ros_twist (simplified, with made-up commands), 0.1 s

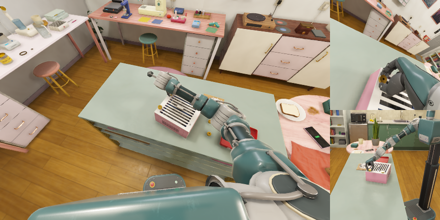R 620 -93 131, 0 1 -100, 73 -68 0, 18, tips 15 27 124, 24 61 126, 7 60 125, -10 40 60, -21 39 55. Base. Head -5 58. Camera 123 -9 728, 53 -4 -85, -9 -100 0

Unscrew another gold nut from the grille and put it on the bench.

twist: {linear: {x: 0.004, y: 0.002, z: -0.001}, angular: {x: -0.02, y: -0.08, z: 2.03}}
gripper: {position: 0.003}
thumb: {thumb_x: 0.001, thumb_y: 0.011, thumb_z: -0.010}
index: {index_x: 0.000, index_y: 0.000, index_z: 0.000}
middle: {middle_x: 0.000, middle_y: 0.000, middle_z: 0.000}
ring: {ring_x: 0.001, ring_y: 0.008, ring_z: -0.016}
little: {little_x: -0.008, little_y: 0.011, little_z: -0.015}
cmd_vel: {linear: {x: 0.000, y: 0.000}, angular: {z: 0.00}}
head: {pan: 0.00, tilt: 0.00}
